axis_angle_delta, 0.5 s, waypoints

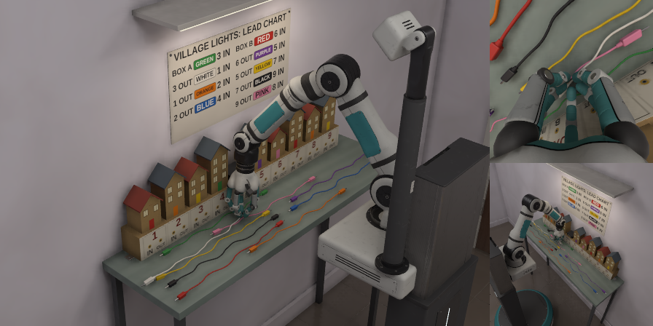R 535 121 889, -3 11 -99, 100 -4 -4, 16, tips 0 -16 146, 15 -5 146, 9 13 146, -9 12 146, -15 -5 147. Base. Camera -800 1597 2229, 58 -64 -50, -74 -67 1

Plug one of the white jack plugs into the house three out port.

position: -1.1 0.0 2.1; gripper: 1.6; thumb: 0.0 0.0 0.1; index: 0.0 0.0 0.0; middle: 0.0 0.0 0.0; ring: 0.0 0.0 0.0; little: 0.0 0.0 0.0
base: 0.0 0.0 0.0
